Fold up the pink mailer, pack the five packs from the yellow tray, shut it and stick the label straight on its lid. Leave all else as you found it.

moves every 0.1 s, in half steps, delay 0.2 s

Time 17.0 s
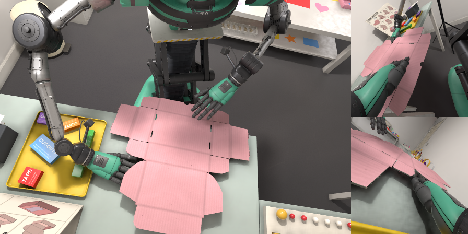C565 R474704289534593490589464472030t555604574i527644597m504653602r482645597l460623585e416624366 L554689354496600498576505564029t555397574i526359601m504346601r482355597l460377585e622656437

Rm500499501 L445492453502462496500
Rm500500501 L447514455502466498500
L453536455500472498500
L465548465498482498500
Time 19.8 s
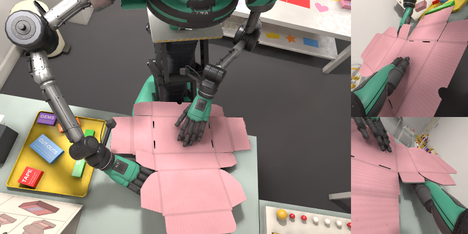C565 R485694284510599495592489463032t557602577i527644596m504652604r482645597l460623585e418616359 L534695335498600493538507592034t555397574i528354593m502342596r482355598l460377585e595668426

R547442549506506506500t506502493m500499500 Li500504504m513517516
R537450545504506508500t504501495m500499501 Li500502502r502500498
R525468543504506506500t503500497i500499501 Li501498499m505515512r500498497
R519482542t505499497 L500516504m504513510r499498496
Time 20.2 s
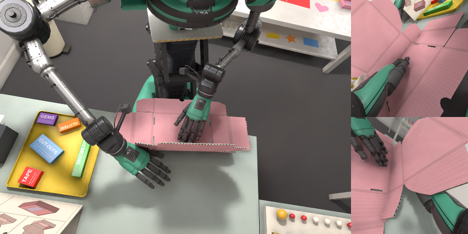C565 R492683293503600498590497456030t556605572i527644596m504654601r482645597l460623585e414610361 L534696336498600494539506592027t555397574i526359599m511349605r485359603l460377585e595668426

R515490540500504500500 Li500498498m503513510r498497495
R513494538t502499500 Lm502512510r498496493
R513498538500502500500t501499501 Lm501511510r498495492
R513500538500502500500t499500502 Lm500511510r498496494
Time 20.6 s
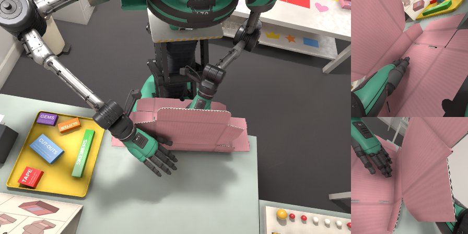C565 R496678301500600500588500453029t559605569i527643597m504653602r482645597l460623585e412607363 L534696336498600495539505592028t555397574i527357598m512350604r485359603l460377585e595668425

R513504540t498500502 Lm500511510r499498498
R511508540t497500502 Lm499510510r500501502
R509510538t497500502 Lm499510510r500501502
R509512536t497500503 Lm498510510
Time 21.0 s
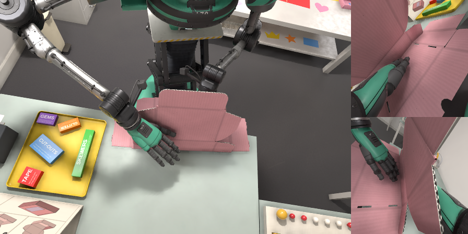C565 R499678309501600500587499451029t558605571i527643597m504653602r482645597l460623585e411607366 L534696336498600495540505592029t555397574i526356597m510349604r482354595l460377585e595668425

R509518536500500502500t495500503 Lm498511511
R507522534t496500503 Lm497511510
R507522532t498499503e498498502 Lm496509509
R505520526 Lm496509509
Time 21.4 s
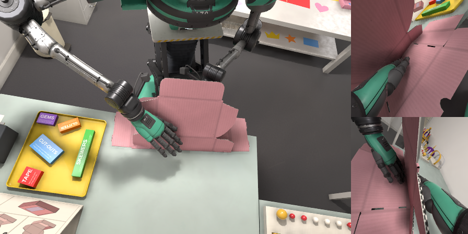C565 R501680317501600500587499451027t551606573i527643597m504653602r482645597l460623585e410607368 L534696337498600495540505591029t555397574i526356597m508348604r482355597l460377585e595668426

R502514514t501499501 Lm496509509
R500508506t503499501 Lm496509509
Lm496509509
Rt504498501
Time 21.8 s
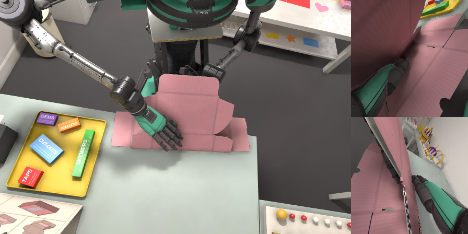C565 R502684322501600500587499451027t546606575i527643597m504653602r482645597l460623585e409607369 L533696337498600496541505591029t555397574i526356597m506348603r482355597l460377585e595668425

Rt505498501 Lm496508509
Rt506497500
Rt507497500 Lm496508508
Rt508497500 Lm496507507
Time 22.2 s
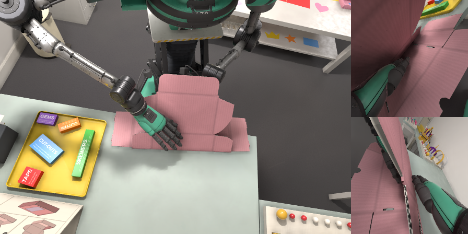C565 R502684322501600500587499450027t546607575i527643597m504653602r482645597l460623585e409606369 L533696337498600496541505591030t555397574i526356597m505347603r482355597l460377585e595668425

Rt509497501
Rt508498501 Lm496508507
Lm496507507
Lm496508507
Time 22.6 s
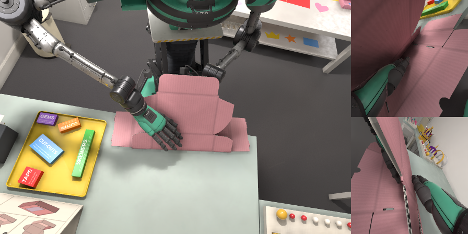C565 R502684322500600500587500450027t547606574i527643597m504653602r482645597l460623585e409607369 L533696337498600496541505591030t555397574i526356597m505347603r482355597l460377585e596668425

Rt508497500
hold
Rt509496500 Lm496508508
Lm496507508
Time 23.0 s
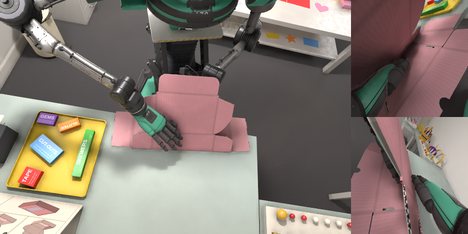C565 R502684322500600500587500450027t548606574i527643597m504653602r482645597l460623585e409607369 L533696337498600496542504591030t555397574i526356597m505347602r482355597l460377585e595668425

hold
Rt508497501 Lm495508509
Lm495508508
Rt507498501
Lm496507507
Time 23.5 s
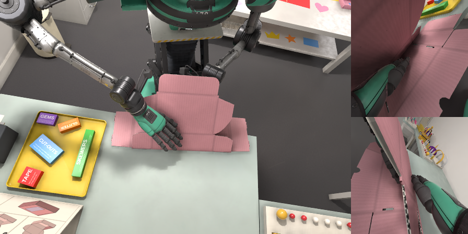C565 R502684322500600500587500450028t549606574i527643597m504653602r482645597l460623585e409607369 L533696337498600496542505591030t555397574i526356597m504347602r482355597l460377585e595668425

Rt505498501 Lm496507507
hold
Rt505498501
Rt504499501
hold
R500500498
R498490482
R495478464t506497501 Lm496507507
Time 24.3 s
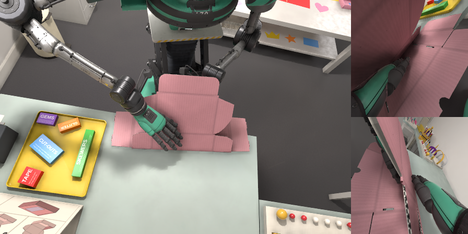C565 R502684322500600500587500450027t548606574i527643597m504653602r482645597l460623585e409607369 L533696337499600496542504591030t555397574i526356597m504347602r482355597l460377585e595668425

R491474448t506497500
R487478440
R485484436
R483490436500498500500t504499500
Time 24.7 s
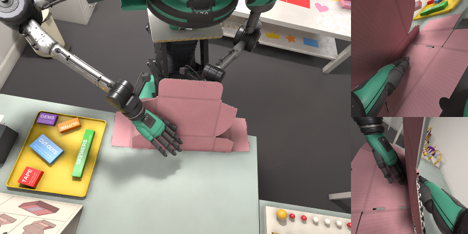C565 R500680315500600500587500451029t553604575i527643597m504653602r482645597l460623585e410606368 L533696337499600496542504591030t555397574i526356597m504347602r482355597l460377585e595668425

R481498436500496500500t498501500
R479506438500496500500t502500500
R479516440498494498500t499501500 Lm497507508
R475526445496494496500t498501500
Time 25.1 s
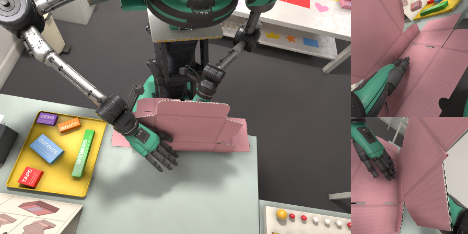C565 R497678302500600500588500453030t556603575i527643597m504653602r482645597l460623585e412607364 L533696337499600496542504591030t555397574i526356597m504346601r482355597l460377585e595668425

R473536453496494494500t498501500 Lm497508508
R473542459496494492500 Lm498508508
R471542461496492492500t501500500
R471538469496494492500 Lm498509509
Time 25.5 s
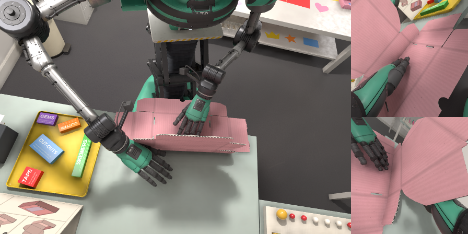C565 R492684292503600499590497457029t555604575i527643597m504653602r482645597l460623585e415609360 L533697337499600496541504591030t555397574i526356597m503346601r482355597l460377585e595668425

R472516501496496492500
R473492533496498492500t501500500 Lm498509510
R473474555496498494500 Lm498509510
R471472559498500494500 L506510504
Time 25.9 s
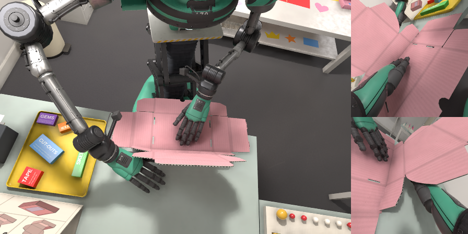C565 R486689289509599496591490460029t556604575i527643597m504653602r482645597l460623585e415613360 L533697337499600496541504591030t555397574i526356597m504346601r482355597l460377585e595668425

R451480545498502496500t499500500 L512488506506502498500
R427492530500506498500t498501500 L522468510504504498500m499509509
R412498522502506500500t500500499 L534460519502508500500m499508507
R412496520502506500500t501500500 L545466529500510502500m501498498
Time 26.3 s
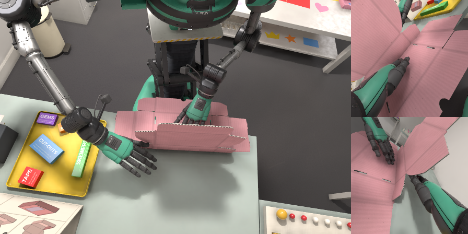C565 R478685299512599493590486460030t557603575i527643597m504653602r482645597l460623585e408606372 L535695337499600497542503591028t555397574i526356597m503351607r482355597l460377585e596668425

R412496520500506500500t501500500 L553476535498512502500m502493493
R412498520500508500500 L555482537498512502500m502492492
R416498520502508500500t499500500 L555484537496512502500
R426498518502506500500t497501500 L553488535496512502500
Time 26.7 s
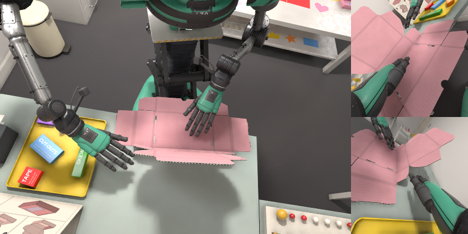C565 R460684303513599493588486455030t557604574i527643597m504653602r482645597l460623585e404599381 L544688343497600495549505587028t555397574i526356597m504350605r482355597l460377585e605666429

R442498513t496501500 L547490531498510502500
R460500509500502500500 L537490525498508500500
R480500504t501500500 L522494516
L508498506500502500500
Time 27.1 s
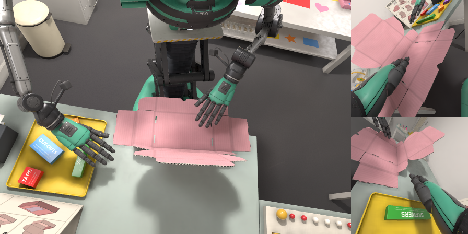C565 R446684307513599493587486452029t554605574i527643597m504653602r482645597l460623585e403594387 L554686350495600493555508583030t555397574i526356597m504347602r482355597l460377585e618659438

R500500500
hold
R500500500 B499501499
B495502490
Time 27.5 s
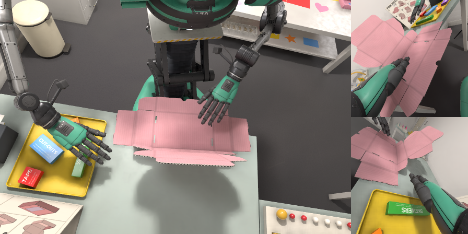C565 R444684307513599493586486452029t556604574i527643597m504653602r482645597l460623585e402593387 L556685351495600493556509582030t555397574i526356597m504347602r482355597l460377585e621656440

B488506472
B481510454
B477512443
B476512441
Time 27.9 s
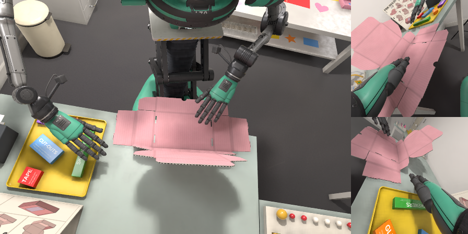C565 R439684314512599493584486447029t555604574i527643597m504653602r482645597l460623585e402593394 L553685352495600494560508579030t555397574i526356597m504347602r482355597l460377585e622656439

B479511448
B485508462
B493504481
hold
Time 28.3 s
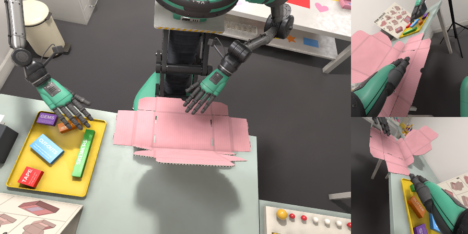C565 R427683339511599490575485435029t555604574i527643597m504653602r482645597l460623585e402593424 L545685360494600494572509569030t555397574i526356597m504347602r482355597l460377585e627656434

hold
L500500498
hold
hold
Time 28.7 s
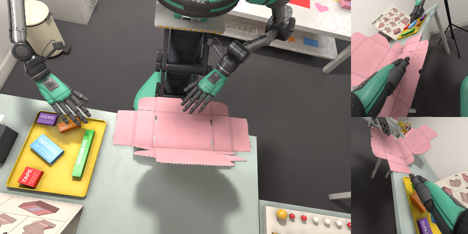C565 R426684342511599490573486434029t555604574i527643597m504653602r482645597l460623585e403593430 L544685360494600494573508568030t555397574i526356597m504347602r482355597l460377585e628656432

hold
hold
R500498500 L500498500
R500486500e500488500 L500486500e507486494
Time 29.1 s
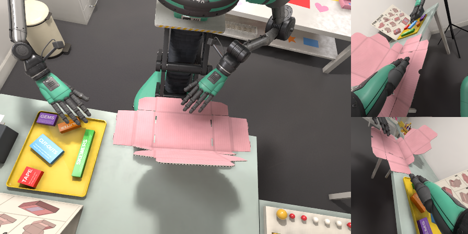C565 R426684342511599490573486434029t555604574i527643597m504653602r482645597l460623585e403593430 L544685360494600494573509568030t555397574i526356597m504347602r482355597l460377585e628656432

R500468500498500500500e500472502 L500470500498500500500e514464488
R500452500e501458504 L500454500e517448485
R500448500e501456504 L500448502e515446484
R500452500e500458502 L500450500e513448484
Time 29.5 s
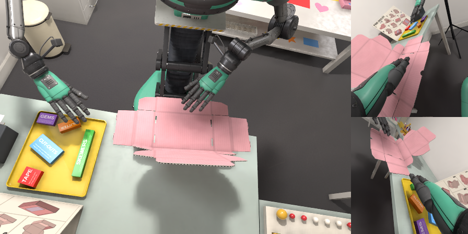C565 R426679342511599490573485434029t555604574i527643597m504653602r482645597l460623585e403591430 L544681360494600493573509568030t555397574i526356597m504347602r482355597l460377585e629653431

R500464500e500464500 L500462498e510448489
R500480500502500500500e501474496 L500480500502500500500e509454494
R500494500 Le507474496
hold
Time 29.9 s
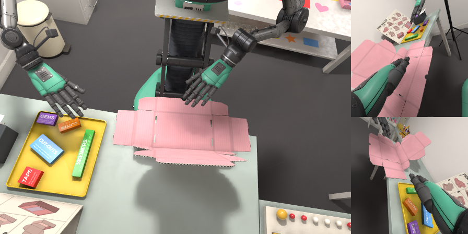C565 R426670342511599490573485434029t555604574i527643597m504653602r482645597l460623585e403582431 L544672360494600493573509568030t555397574i526356597m504347602r482355597l460377585e632642428

L500502500
hold
hold
E508502
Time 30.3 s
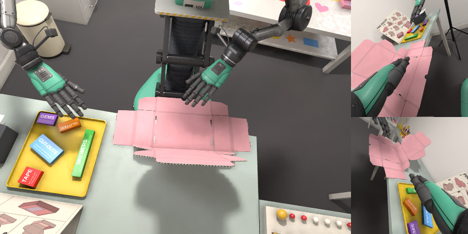C565 R426670342511599490573486434029t555604574i527643597m504653602r482645597l460623585e403581430 L544672360494600494573508568030t555397574i526356597m504347602r482355597l460377585e633639428

E527509
E548516
E555518
E542514
hold
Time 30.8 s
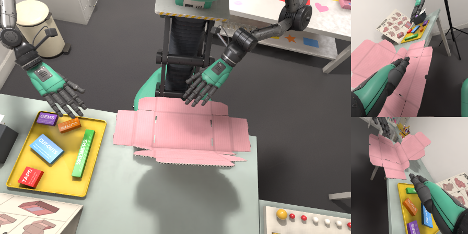C565 R426670342511599490573486434029t555604574i527643597m504653602r482645597l460623585e403581430 L544672360494600494573509568030t555397574i526356597m504347602r482355597l460377585e633639428

hold
hold
hold
hold
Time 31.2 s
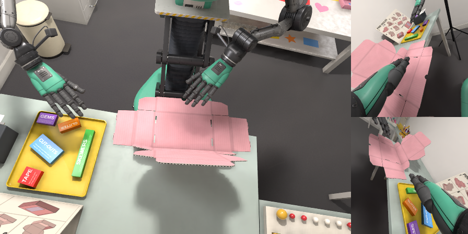C565 R426670342511599490573486434029t555604574i527643597m504653602r482645597l460623585e403581430 L544672360494600494573509568030t555397574i526356597m504347602r482355597l460377585e633639428

hold
Rt501500500
Rt513491503i499498502m500499501
Rt529464516i497494505m500497502r501498502l501500500
Rt522431532i495490508m500486506r503493505l503501500
Rt490405538i496489508m500481505r504492505l507502499
Rt445399521m500483502r504492503l508502498
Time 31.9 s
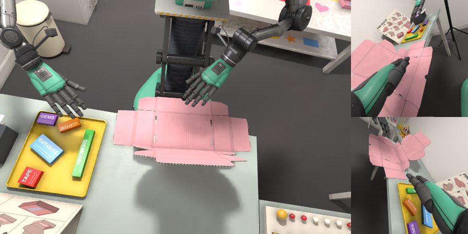C565 R426670342511599490573486434038t569594579i526641599m504652603r482644598l460623585e403581430 L544672360494600494573509568030t555397574i526356597m504347602r482355597l460377585e633639428

Rt435425501i499496502l506501499
Rt456459490r501496501
Rt481484491r500497501
Rt494495495
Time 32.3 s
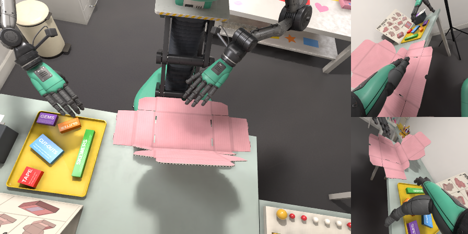C565 R426670342511599490573486434096t535480616i522630607m504631608r487634603l468625584e403581430 L544672360494600494573509568030t555397574i526356597m504347602r482355597l460377585e633639428

R504500500t497501500i500498503m500497503r500496503l501498502 L502500502
R524500496500494502500t499507506i500492507m500491507r500491508l502494507 L508508514
R550502487502488502500t499512509i500488510m500488510r500488510l502491510 L519518528498498502500
R580504479502482504500t500511508i500486510m500488509r500488509l502493508 L531530541496496504500
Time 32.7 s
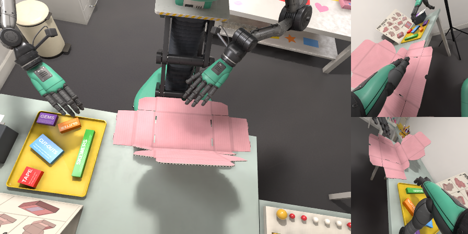C565 R426670342511599490573486434096t516465608i521629608m504630608r487631605l469624584e403581430 L544672360494600494573509568030t555397574i526356597m504347602r482355597l460377585e633639428

R602504474502476506500t500508505i500487508m500488508r500487509l501491508 L537536551496496504500
R614504472502474506500i500487507m500488507r500487508l501489509 L539538555496496504500
R616504472502472506500t500503501i500490505m500489505r500489505l500489508 L539538555496496502500
R615504470502472506500t500503502i500497503m499495503 L539538555496498502500
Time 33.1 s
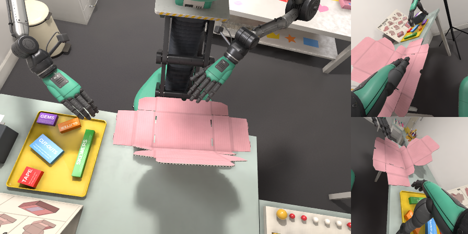C565 R440671338509599493581489443096t515477617i521614619m504616620r487616616l472615595e403586425 L549677368492599492571512569030t555397574i526356597m504347602r482355597l460377585e640632437

R615504470502474506500t500506503i500497501m499496501l500497502 L539538557496498502500
R615504470502474506500t500508505 L539542555496498504500
R615504472502472506500t500505503 L535546551496498504500
R615504472502472506500t500504502e549544419 L527556540496500504500
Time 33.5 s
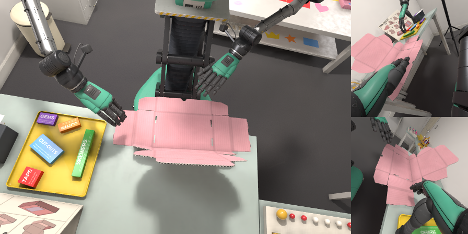C565 R464672332506600496591493460096t515482620i521606624m504606625r487605621l472604603e407599414 L557684379489599489570515570030t555397574i526356597m505347602r482355597l460377585e646619449

R613506472502474504500t500503501i500502500m500499501e556538417 L516568526496504504500
R608514474502476504500t500511503i500498501m500497501e563534423 L510574510496510504500
R600526478502480504500t500501500i500503499m501500500 L508574498494514506500
R580542485500486504500t500499500i500504499 L508570482494518506500
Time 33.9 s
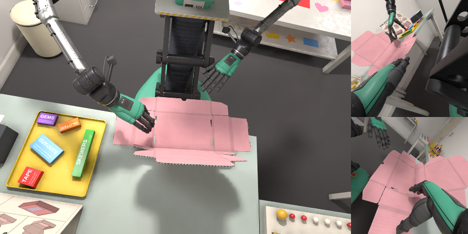C565 R487673326502600499598498478096t515488623i521600626m504604625r487605621l472603603e417608397 L563696387486598486569520569030t555397574i526356597m505347602r482355597l460377585e646614457

R556556493 L507562468496520506500
R532556499m500501500 L503538448498514504500
R516548500 L495516436
R506536500 L489502442500502500500
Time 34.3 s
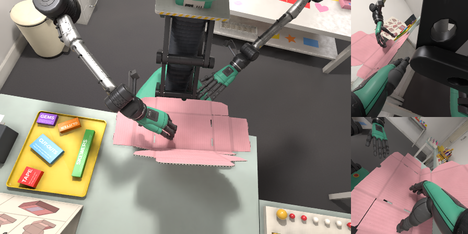C565 R504681323499600500599501489096t515490624i521604625m504604625r487605621l472603603e429615386 L564710385480597484576525560030t555397574i526356597m505347602r482355597l460377585e647620445

R500528502 L491498456
R500516502 L496498476
hold
Rm499501501
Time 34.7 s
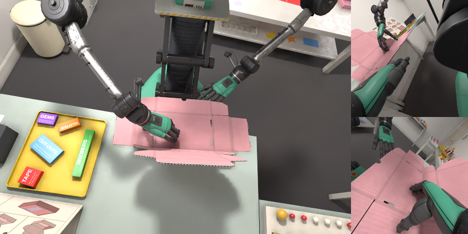C565 R506689322500600500599500488096t515490624i521604625m505604625r487605621l472603603e432619386 L563713373479597485578526557030t555397574i526356597m505347602r482355597l460377585e647622433

hold
hold
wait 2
Rm499502501 L498500498
hold
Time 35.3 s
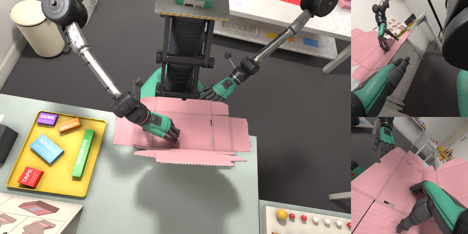C565 R506689323502600499599498488096t515490624i521604625m504604625r487605621l472603603e431619386 L563712372479597484578526557030t555397574i526356597m505347602r482355597l460377585e647623432

Ll499500499
hold
Rm499503502
Ll500499499
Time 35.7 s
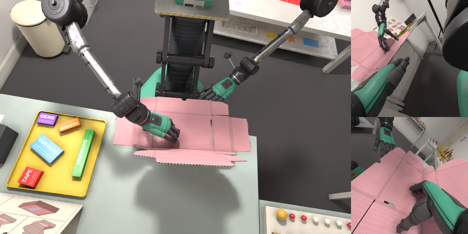C565 R506689323502600499599498489096t515490624i521604625m504604625r487605621l472603603e431619386 L562713372479597484578526558030t555397574i526356597m505347602r482355597l460378585e647623432

hold
L498488502l500499499
L492472510504498496500l501500501
Rm498504500 L484460516506494494500
